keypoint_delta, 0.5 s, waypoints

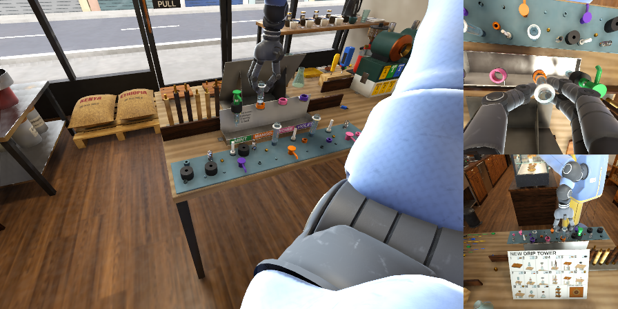R 125 357 816, -7 100 -2, -94 -7 -34, 15, tips 0 -17 176, 15 20 178, -15 20 178. Base. Camera 1374, 0 66 75, 100 0 0

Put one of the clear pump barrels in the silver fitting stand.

R505516500485499496512501505t500509497i500493498m500493498 B500500500
